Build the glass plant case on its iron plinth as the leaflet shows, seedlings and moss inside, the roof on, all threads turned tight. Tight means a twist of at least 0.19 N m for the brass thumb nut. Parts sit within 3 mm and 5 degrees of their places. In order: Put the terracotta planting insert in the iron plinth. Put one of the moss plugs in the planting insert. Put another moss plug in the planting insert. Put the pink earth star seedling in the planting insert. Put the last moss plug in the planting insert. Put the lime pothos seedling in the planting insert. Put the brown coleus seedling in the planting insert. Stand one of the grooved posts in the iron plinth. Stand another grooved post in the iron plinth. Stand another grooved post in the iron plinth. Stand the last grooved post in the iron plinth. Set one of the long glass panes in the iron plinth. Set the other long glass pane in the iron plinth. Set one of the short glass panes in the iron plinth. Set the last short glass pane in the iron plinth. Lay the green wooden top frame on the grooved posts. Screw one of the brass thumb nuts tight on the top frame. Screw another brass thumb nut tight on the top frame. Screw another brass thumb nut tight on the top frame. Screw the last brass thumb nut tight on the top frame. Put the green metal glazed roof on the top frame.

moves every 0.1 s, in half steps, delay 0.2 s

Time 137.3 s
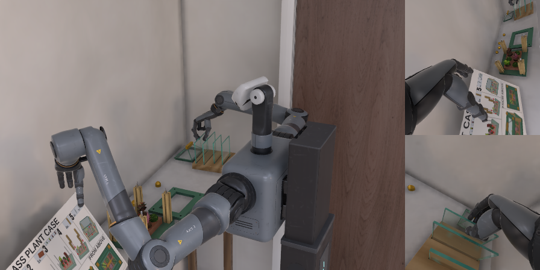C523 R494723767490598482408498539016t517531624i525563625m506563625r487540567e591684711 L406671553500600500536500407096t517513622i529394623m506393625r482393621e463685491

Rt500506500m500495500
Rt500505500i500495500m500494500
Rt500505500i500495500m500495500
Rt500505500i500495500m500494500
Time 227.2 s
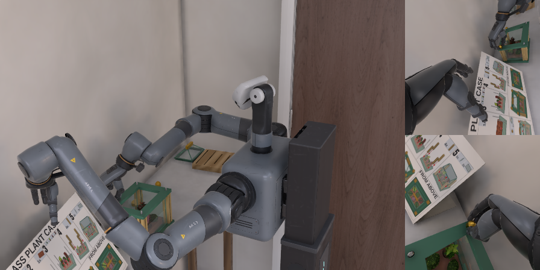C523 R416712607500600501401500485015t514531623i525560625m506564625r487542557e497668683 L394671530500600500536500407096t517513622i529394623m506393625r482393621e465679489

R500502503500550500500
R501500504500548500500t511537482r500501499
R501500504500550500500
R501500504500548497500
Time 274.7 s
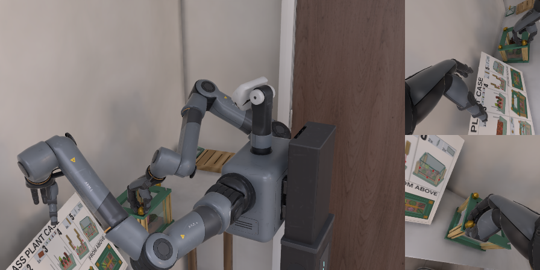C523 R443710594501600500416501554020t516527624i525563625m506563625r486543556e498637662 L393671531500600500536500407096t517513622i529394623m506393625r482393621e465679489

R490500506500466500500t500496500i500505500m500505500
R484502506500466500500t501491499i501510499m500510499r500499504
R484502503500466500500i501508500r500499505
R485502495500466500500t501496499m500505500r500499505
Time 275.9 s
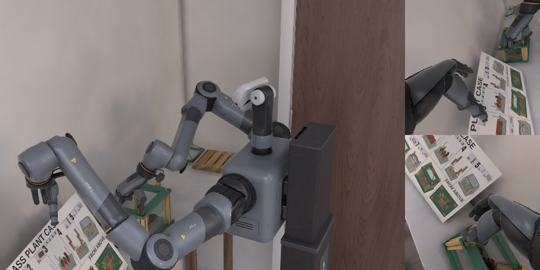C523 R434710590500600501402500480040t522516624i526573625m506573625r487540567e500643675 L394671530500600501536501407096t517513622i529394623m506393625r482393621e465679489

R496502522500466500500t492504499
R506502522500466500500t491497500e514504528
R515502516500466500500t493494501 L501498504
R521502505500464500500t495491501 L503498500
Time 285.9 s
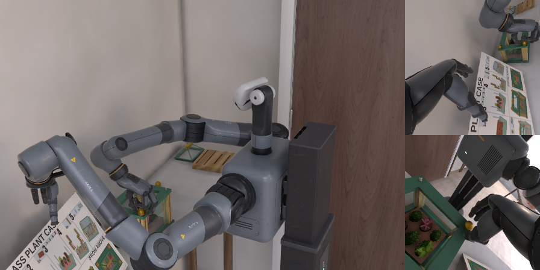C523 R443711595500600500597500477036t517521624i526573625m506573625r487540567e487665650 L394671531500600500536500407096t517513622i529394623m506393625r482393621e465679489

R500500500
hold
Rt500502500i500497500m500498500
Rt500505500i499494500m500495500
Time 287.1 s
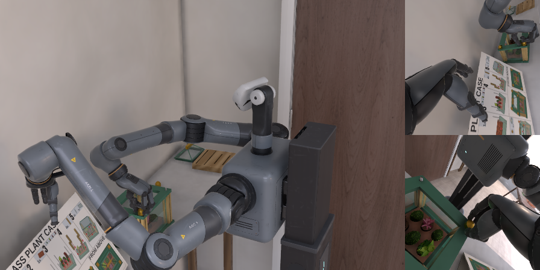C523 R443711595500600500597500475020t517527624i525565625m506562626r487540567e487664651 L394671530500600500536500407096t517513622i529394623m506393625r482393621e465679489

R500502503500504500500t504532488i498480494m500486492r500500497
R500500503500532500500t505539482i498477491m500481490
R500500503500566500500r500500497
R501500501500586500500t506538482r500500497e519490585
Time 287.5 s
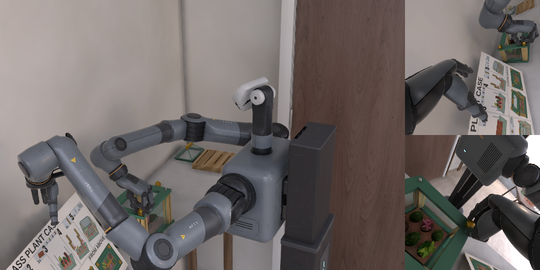C523 R443711595500600500594501465016t516530623i525562625m506561624r487540564e487664654 L394671530500600500536500407096t517513622i529394623m506393625r482393621e465679489

R501500501500594500500
R500500500499596501500t508538482r500500497e536478591
R500500500499596501500e545464583
R501500499499596501500
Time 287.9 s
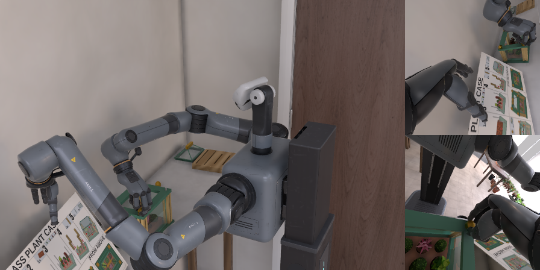C523 R443711595500600501551501414015t514530623i525561625m506561624r487540561e493661673 L394671531500600500536500407096t517513622i529394623m506393625r482393621e465679489

R501502499500594500500t509538482m500481490r500501497e552432550
R501500499499580499500
R501500499497562500500
R503500497499552501500e533432492
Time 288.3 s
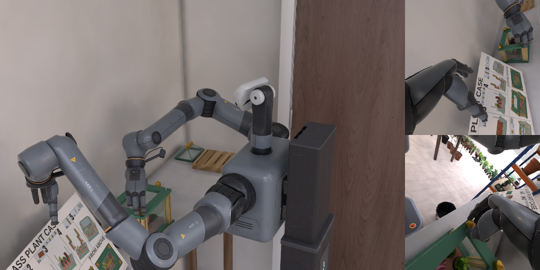C523 R443711595500600501486501401015t515530623i525561625m506561624r487541558e503648683 L394671531500600500536500407096t517513622i529394623m506393625r482393621e465679489

R503500497500548500500r500501499
R503500497500548500500
R503502497501548501500e536408438
R504502496500548500500
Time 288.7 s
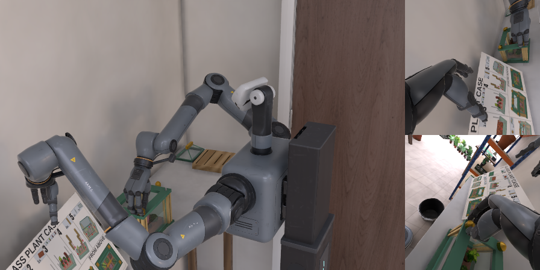C523 R443711595500600500450500413015t515530623i525561625m506561624r487542557e510633679 L393671531500600500536500407096t517513622i529394623m506393625r482393621e465679489

R503502495500548500500e548398382
R505502493501548499500
R504502496501548499500t510539481r500501500
R503502497500532500500e562458341
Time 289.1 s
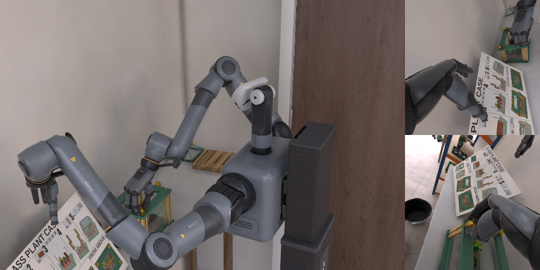C523 R443711594500600500422500437015t514530623i525561625m506561624r486542556e520612656 L393671531500600500536500407096t517513622i529394623m506393625r482393621e465679489

R503500497501514501500
hold
hold
R501500499t508533486i498481493m500484492
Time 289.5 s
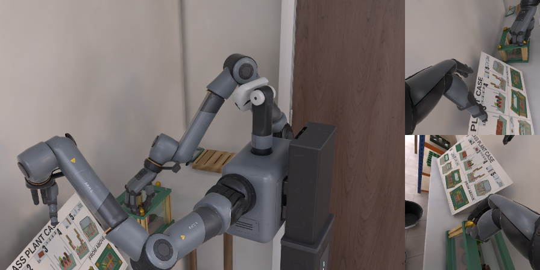C523 R443711594499600500414499449015t516530623i525562625m506561624r486543556e528607634 L393671531500600500536500407096t517513622i529394623m506393625r482393621e465679489

R501500499501498499500t503515496i499492498m500493497
Rt499500500i500500499m500501500
R500500500500498500500t499499500i500501500m500501500
Rt500499500i500501500m500502500
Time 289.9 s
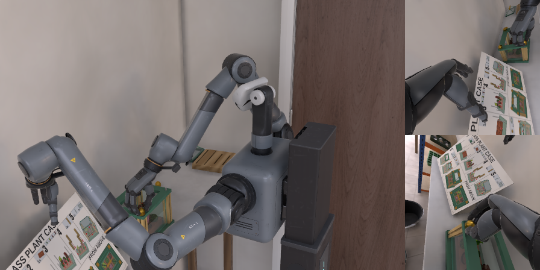C523 R443711594500600500414500448018t516528624i525563625m506562625r486543556e527607638 L393671531500600500536500407096t517513622i529394623m506393625r482393621e465679489

R501500499500494500500t500498500i500501500m500502500e489504523
R503502497500476500500t500496500i500504500m500504500e457528608
R500502500500458500500t501493499i501508499m500508499r500498504e433564669
R497500508500452500500t501496500i501506500m500508500r500499505
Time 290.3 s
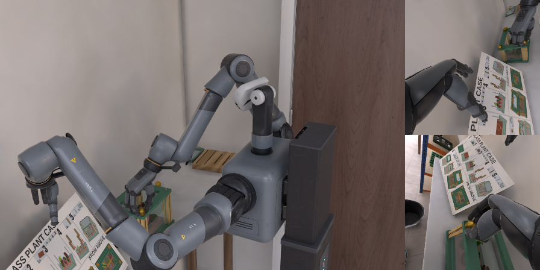C523 R444711593500600501419500441023t516526624i525565625m506565625r486543556e523609648 L394671530500600501536501407096t517513622i529394623m506393625r482393621e465679489

R498498507500446500500m500504500r500499505e444610636
R499498501500436500500t500501500r500499506
R501500499500424500500t500501500e446632575
R500502500500414500500m500499500r500499504
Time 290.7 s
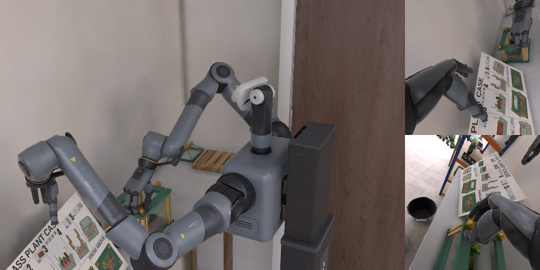C523 R443711595499600501449500414033t517522623i526571625m506571625r487541562e510633679 L394671531500600500536500407096t517513622i529394623m506393625r482393621e465679489

R497500500501404499500e442610495
R497500500501398499500
R500500494499394499500e444562434
R500502494500394497500
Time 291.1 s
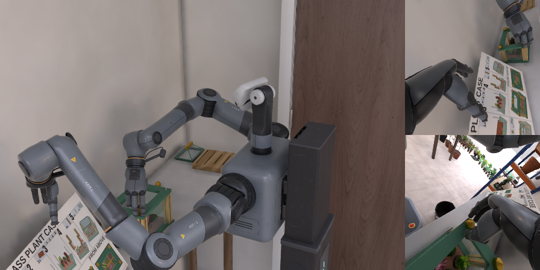C523 R443711596499600501517501401032t517523623i526571625m506571625r487540566e498657681 L393671531500600500536500407096t517513622i529394623m506393625r482393621e465679489

R502502496503396500500e455528401
R502502496503396500500e468506392
R499500496503396500500
R500500494503420500500
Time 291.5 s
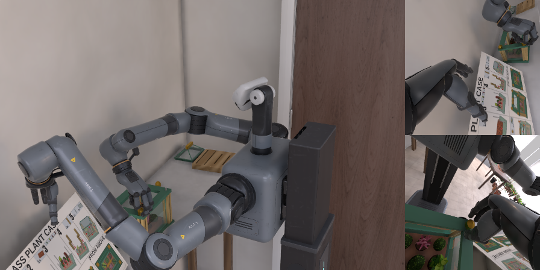C523 R443711595500600499588500452032t517523623i526571625m506571625r487540566e489663661 L393671531500600500536500407096t517513622i529394623m506393625r482393621e465679489

R502500496503462500500
R500500500504490502500
R501500501
hold
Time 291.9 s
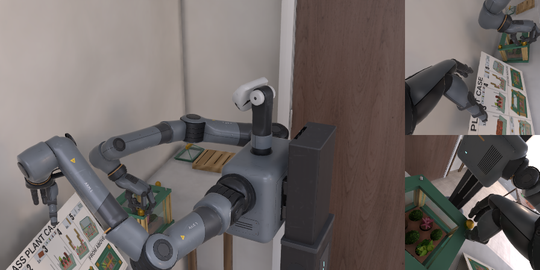C523 R443711595500600500597500477032t517523623i526571625m506571625r487540566e487664650 L394671531500600500536500407096t517513622i529394623m506393625r482393621e465679489

hold
hold
Rt500502500i500495499m500497500
Rt500504500i499493499m500495500
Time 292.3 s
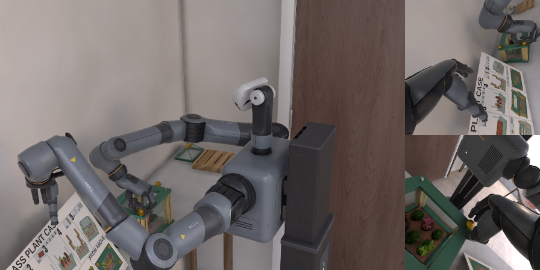C523 R443711595500600500597500477032t517523623i526571625m506570625r487540566e487664650 L394671530500600500536500407096t517513622i529394623m506393625r482393621e465679489

R500502503500502500500t500504500m500495500
Rt500504500i500496500m500495500
Rt500504500i500501500m500495500
R500500500500502500500m500495500
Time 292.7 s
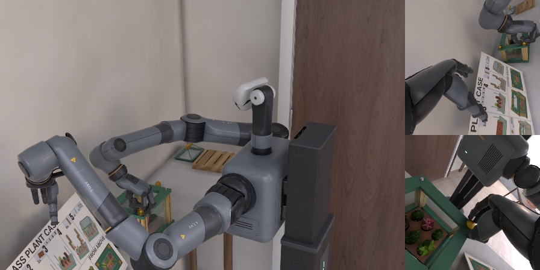C523 R443712595500600500597500476022t517527623i525565625m506565625r487540566e487664650 L394671531500600500536500407096t517513622i529394623m506393625r482393621e465679489

Rt500501500m500499500e503494503
R500500503500502500500t501513496i499492498m500493497r500500499
Rt503525491i499486496m500488494r500500497
R501502501500502500500t502518494i499490497m500490495
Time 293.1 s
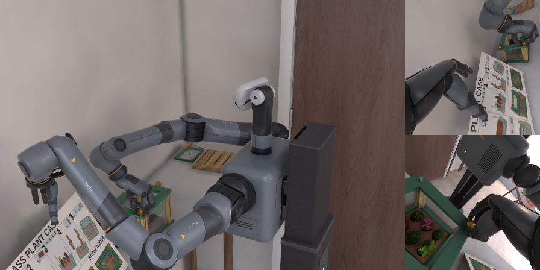C523 R443711595500600500597500475019t517529623i525565624m506563625r487540566e487663651 L394671530500600500536500407096t517513622i529394623m506393625r482393621e465679489

Rt503520493i499490497m500489495r500500497
R500500503500504500500t504523492i499488497m500488495r500500497
R501500501500518500500t504527490i499486496m500486494
R501500501500532500500t505530487i499484494m500485492r500500497
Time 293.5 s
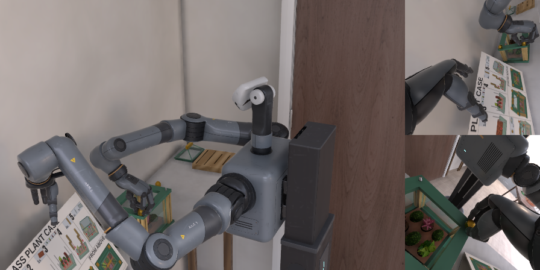C523 R443712595500600500596500473016t516530623i525564624m506562624r487541562e487663651 L394671530500600500536500407096t517513622i529394623m506393625r482393621e465679489

R503500503499542501500t505533485i499483493m500484492r500500497e507492544
R501500501499546501500t506535483i499482493m500483491
R501500501500548500500t506536483r500501498
R501500501499548499500r500501498
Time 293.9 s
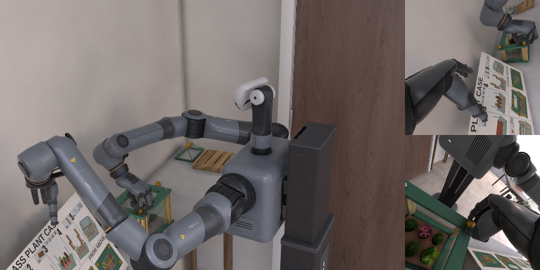C523 R443712595499600500584501446015t516531623i525563624m506562624r487541559e488662660 L393671531500600500536500407096t517513622i529394623m506393625r482393621e465679489

R503500500500548500500e517488549
R504500502500548500500
R503500500500548500500r500501499
R503500500500548500500e523478541
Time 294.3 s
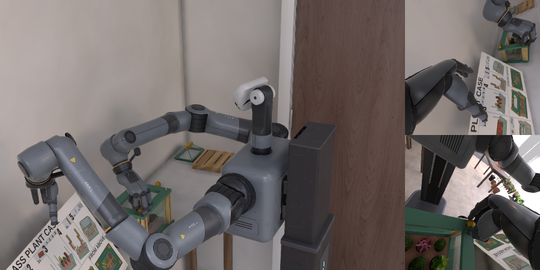C523 R443712595500600500556500417015t516531623i525563624m506562624r487542557e492661670 L393671531500600500536500407096t517513622i529394623m506393625r482393621e465679489

R503500500500548500500
R504500499500548500500
R504500499500548500500
R504500499500548500500e528464526
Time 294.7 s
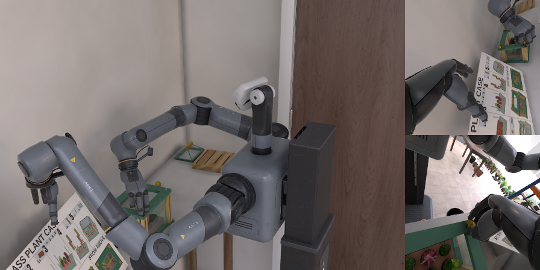C523 R443712595500600501527501404015t515531623i525563624m506562624r486543556e497656678 L393671531500600500536500407096t517513622i529394623m506393625r482393621e465679489

R504500499500548500500
R503500497500548500500
R503500497500548500500e528446504
R503500497500548500500
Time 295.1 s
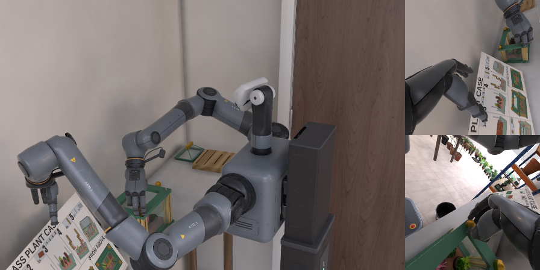C523 R443712595500600500490500400015t514531623i525563624m506562624r486543556e502648683 L394671531500600500536500407096t517513622i529394623m506393625r482393621e465679489

R502500496501548501500t510535483m500481491
R502500496501548501500e533420465
R502502496500548500500
R502502496500548500500e540404422
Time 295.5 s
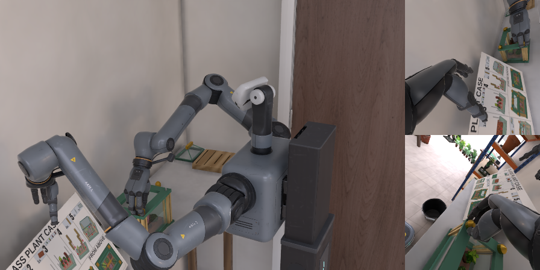C523 R443711595500600500456500410015t513531622i525563624m506562624r486543556e509633679 L394671531500600500536500407096t517513622i529394623m506393625r482393621e465679489

R503502495500548500500t512536483
R503502495503546500500
R502500496503536500500
R501500499501524501500
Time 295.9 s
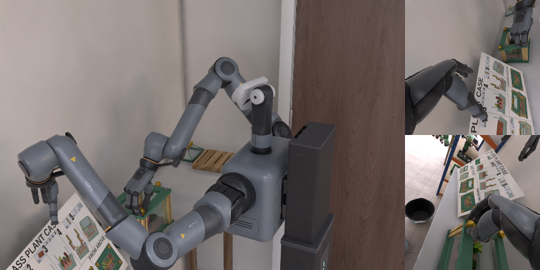C523 R444711594500600500428500431015t514530623i525561624m506562624r486543556e518614659 L394671531500600500536500407096t517513622i529394623m506393625r482393621e465679489

R500500500500518500500
R500500500501518499500
R500500500501518499500
R500500500500494500500
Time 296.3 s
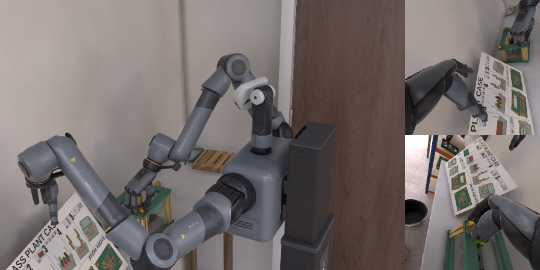C523 R444711594500600500417500444015t514530623i525561623m506562624r486543556e524608643 L394671531500600500536500407096t517513622i529394623m506393625r482393621e465679489

Rt512537482i499485494m500481490
hold
hold
hold
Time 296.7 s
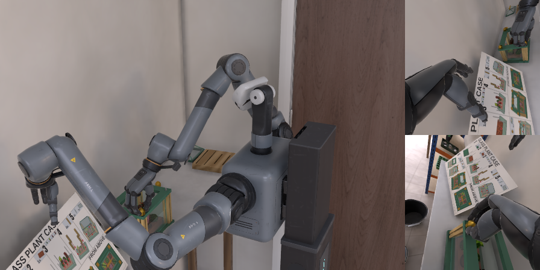C523 R443711594500600499420500440015t517531623i525561624m506562624r486543556e523609646 L393671531500600500536500407096t517513622i529394623m506393625r482393621e465679489

Rt505521492i499491497m500489495
Rt500502500i500499500m500499500
Rt500499500i500501500m500501500
Rt500499500i500502500m500501500
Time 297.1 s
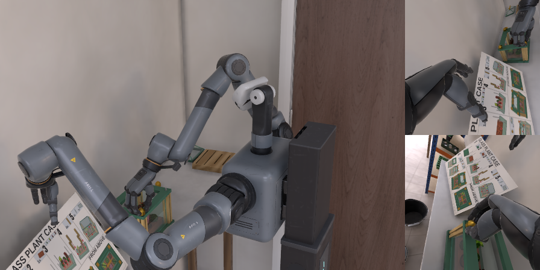C523 R443711594500600500420500440016t517530623i525562624m506563624r486543556e523609647 L394671531500600500536500407096t517513622i529394623m506393625r482393621e465679489

Rt501499500i500502500m500502500
Rt501499500i500503500m500502500
Rt501492500i501509501m500508500r500499503
Rt500491500i501509501m500508500r500499505
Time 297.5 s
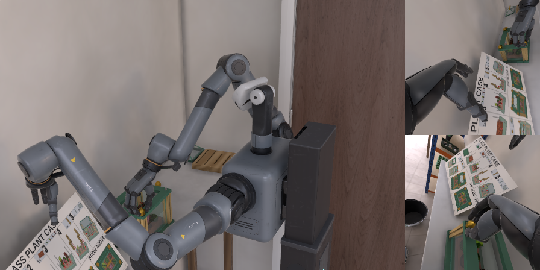C523 R443711594500600500420500440022t517527623i525565624m506566625r486542556e523609646 L394671531500600500536500407096t517513622i529394623m506393625r482393621e465679489

Rt500494500i501506500r500499505
Ri500502500r500499506
Rr500499505
Rt500501500r500499505
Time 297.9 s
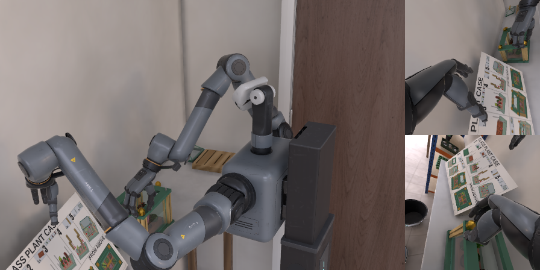C523 R443711594500600500420500440037t517520623i526572625m506573625r487541563e523609646 L394671531500600500536500407096t517513622i529394623m506393625r482393621e465679489

hold
hold
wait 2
R501492501
R501478504
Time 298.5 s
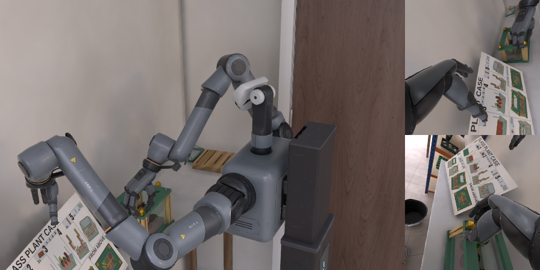C523 R443711594500600500420500440036t517521623i526573625m506573625r487540567e523609646 L394671531500600500536500407096t517513622i529394623m506393625r482393621e465679489

R500466516
R500462540500498500500
R502466565
R503478591500496500500e523528608
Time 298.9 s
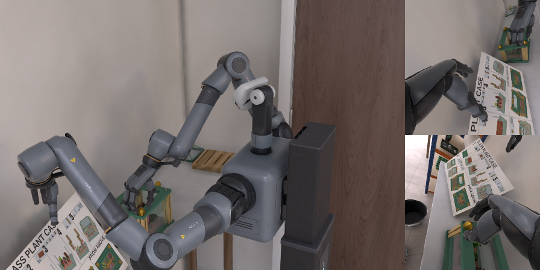C523 R444706596500600500420500440036t517521623i526573625m506573625r487540567e524610659 L394671530500600500536501407096t517513622i529394623m506393625r482393621e465679489

R504490606500494500500e528538609
R502498611500494500500e531546607
R502500613500496500500e535550597
R502500613500496500500e540552585
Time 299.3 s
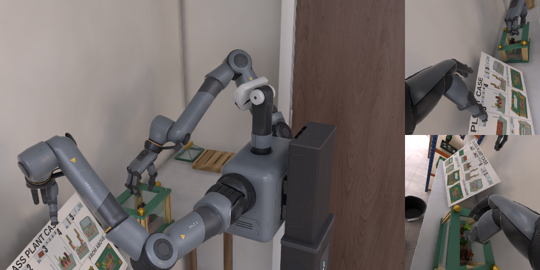C523 R444702617499600500422499438036t517521623i526573625m506573625r487540567e530618682 L394671531500600500536501407096t517513622i529394623m506393625r482393621e465679489

R503502612501496499500e541552570
R502508611501496499500e538550557
R501518606501494499500e531546547
R501534603500494500500e525544540
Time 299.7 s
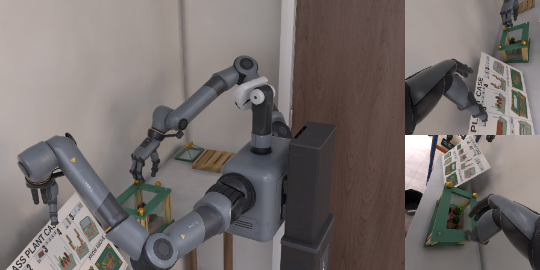C523 R445703642499600500424499435036t517521623i526573625m506573625r487540567e540629699 L394671531500600500536500407096t517513622i529394623m506393625r482393621e465679489

R501548601500496500500
R501556598501496499500
R501560595
R500560594500496500500e504538520
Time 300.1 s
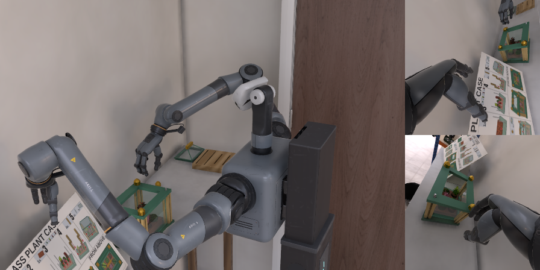C523 R446711665500600499426499433036t517521623i526573625m506573625r487540567e544640707 L394671531500600500536500407096t517513622i529394623m506393625r482393621e465679489

R501560595500496500500
R500560596501496501500
R501562595
R502560592500496500500
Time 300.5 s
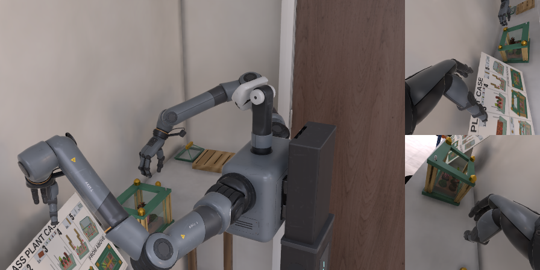C523 R446725686500600500428500430036t517521623i526573625m506573625r487540567e545649711 L394671531500600500536500407096t517513622i529394623m506393625r482393621e465679489

R501552582e485536508
R500540564501498501500e484524503
R500526540
R500512518
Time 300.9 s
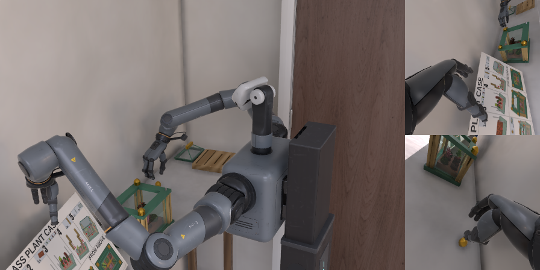C523 R447738707499600499430499428036t517521623i526573625m506573625r487540567e542657713 L394671531500600500536500407096t517513622i529394623m506393625r482393621e465679489

hold
hold
hold
hold
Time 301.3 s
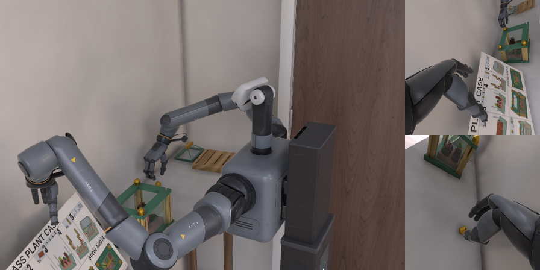C523 R447740709499600500430499428036t517521623i526573625m506573625r487540567e542658714 L394671531500600500536500407096t517513622i529394623m506393625r482393621e465679489

R501510501501498499500
R503522503
R503536503
R501542504
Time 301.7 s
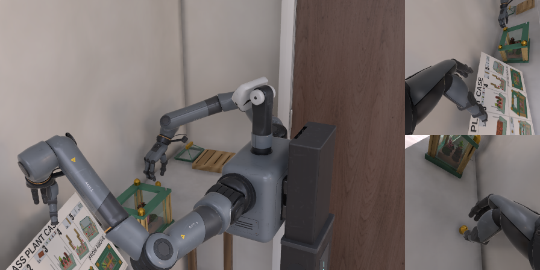C523 R447742709500600501431500428036t517521623i526573625m506573625r487540567e541659714 L394671531500600500536500407096t517513622i529394623m506393625r482393621e465679489

R500534503
R500522500
R501512499
hold
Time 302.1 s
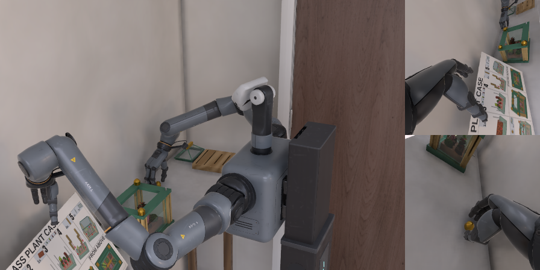C523 R447750710500600501431500428036t517521623i526573625m506573625r487540567e539663714 L394671531500600500536500407096t517513622i529394623m506393625r482393621e465679489

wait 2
Rt500504500i500495500m500495500
hold
Rt500504500i500495500m500495500
Rt500503500i500495500m500495500
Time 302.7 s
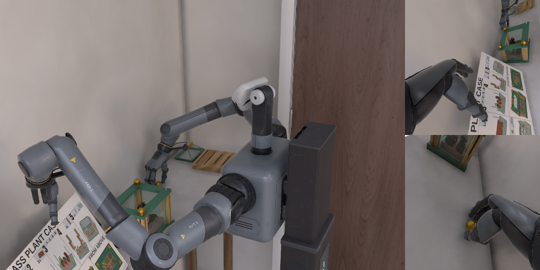C523 R447750710500600501431500428032t517522623i526570625m506571625r487540567e539663714 L394671531500600500536500407096t517513622i529394623m506393625r482393621e465679489

Rt500503500i500495500m500495500
Rt500503500i500495500m500495500
Rt500503500i499495500m500495500
Rt500504500i499495500m500497500
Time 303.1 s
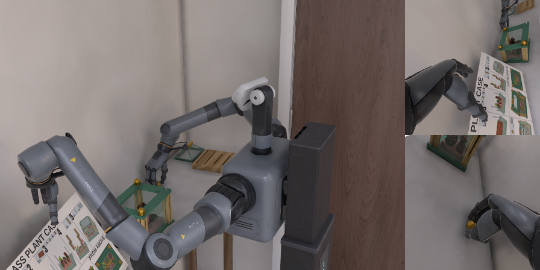C523 R447750710500600501431500428022t517526623i525564625m506565625r487540567e539663714 L394671531500600500536500407096t517513622i529394623m506393625r482393621e465679489

Rt500499500i499494499m500500499
Rt500503499i500498499m500498498
Rt501507498i500498499m500496498r500500498
Ri500500499r500500497
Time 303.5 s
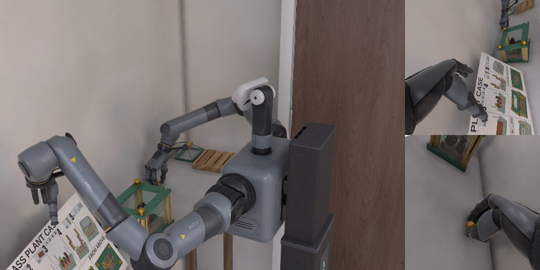C523 R447750710500600501431500428020t517525624i525560625m506563624r487540567e539663714 L394671531500600500536500407096t517513622i529394623m506393625r482393621e465679489

Ri500498499
Rt500507499i500497499r500500497
Rm500496499r500500497
hold
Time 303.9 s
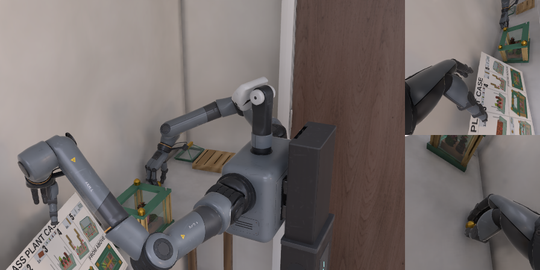C523 R447750710500600501431500428018t517527623i525561624m506563624r487540564e539663714 L394671531500600500536500407096t517513622i529394623m506393625r482393621e465679489

Rr500500497
R500490497500498500500
R502474490500494500500
R507456472500486500500r500501498e504472496
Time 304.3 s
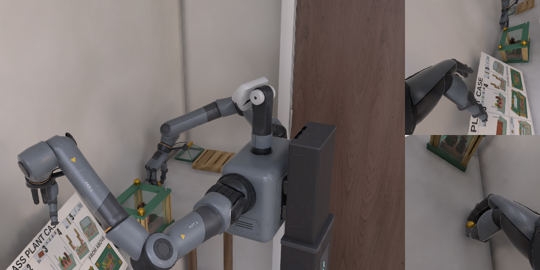C523 R447750710500600501431500428018t517527623i525561624m506562625r487540561e540663714 L394671531500600500536500407096t517513622i529394623m506393625r482393621e465679489

R512444447501476499500e506468495
R514436426501466499500t501508498m500495498r500501498e506472495
R518436412499458499500t501509498i500497499r500501498e500476494
R520436405499452499500t501510498i500496499m500494498e493478493
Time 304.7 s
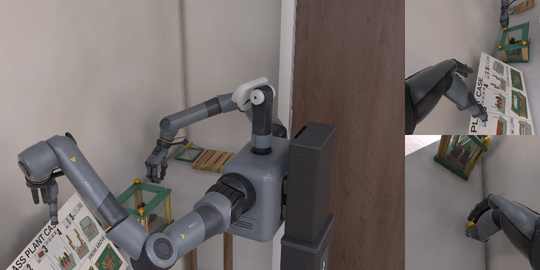C523 R449740701500600501442501419018t517527623i525561624m506563625r487541558e541657713 L394671531500600500536500407096t517513622i529394623m506393625r482393621e465679489

R520440402499450499500r500501499e485478489
R520440399499450499500e481478488
R519438401500450500500e475478484
R520438402500452500500e471478483
